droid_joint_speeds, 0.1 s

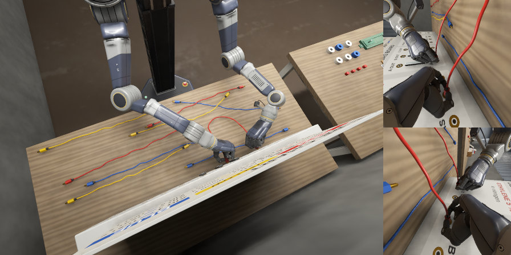R joints 11 52 -61 58 58 -32 -80, 684 34 71, 76 1 -65, -1 100 0, 2, tips 17 35 106, 19 59 108, 6 45 62, -10 43 56, -23 42 50. L joints 17 38 -9 61 55 -65 -124, 682 192 70, 77 0 -64, 0 100 0, 3, tips 19 -34 107, 18 -58 108, 7 -45 62, -10 -43 56, -22 -42 51. Torso joints 574. Base. Camera 685 -216 868, -24 20 -95, 39 92 9

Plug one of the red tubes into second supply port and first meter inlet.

[-0.01, 0.00, 0.00, -0.02, 0.02, 0.00, -0.02, 1.00, 0.000, 0.000, 0.000, 0.000, 0.000, 0.000, 0.000, 0.000, 0.000, 0.000, 0.000, 0.000, 0.000, 0.000, 0.000, -0.01, 0.05, 0.01, -0.11, 0.02, 0.03, -0.05, 1.00, 0.000, 0.000, 0.000, 0.000, 0.000, 0.000, 0.000, 0.000, 0.000, 0.000, 0.000, 0.000, 0.000, 0.000, 0.000, 0.000, 0.000, 0.000, 0.00]
